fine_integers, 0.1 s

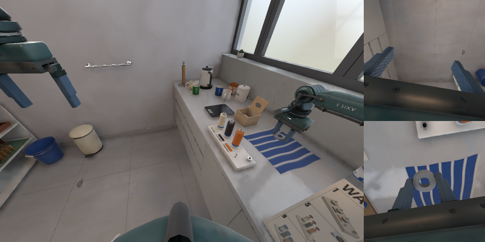R 506 -461 208, 0 0 -100, 94 34 0, 41. L 379 316 462, 0 0 -100, 0 100 0, 110. Base. Camera 115 -2 606, 79 -1 -62, -1 -100 0
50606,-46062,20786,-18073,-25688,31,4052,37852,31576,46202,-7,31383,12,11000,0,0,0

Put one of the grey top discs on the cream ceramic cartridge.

50679,-45978,20776,-18065,-25701,82,3004,37941,31646,46143,-6,31408,-8,11000,5086,565,963
